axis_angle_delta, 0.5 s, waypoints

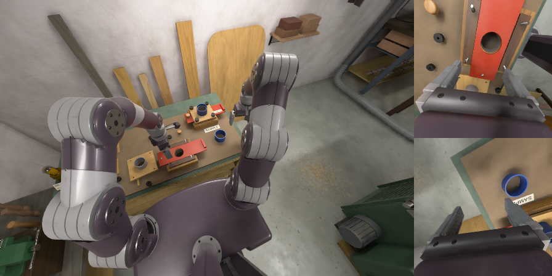R 404 -390 998, 1 0 -100, 23 97 0, 94. L 401 39 978, 0 -1 -100, -100 -4 0, 94. Base. Camera 7 -28 1612, 50 -20 -84, -37 -93 0

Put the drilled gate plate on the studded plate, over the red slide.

right position: 0.0 0.1 0.0; rotation: -0.72 0.68 0.16 0.1
left position: 1.3 16.4 -3.6; rotation: 0.04 0.16 0.99 2.1
base: 0.0 0.0 0.0
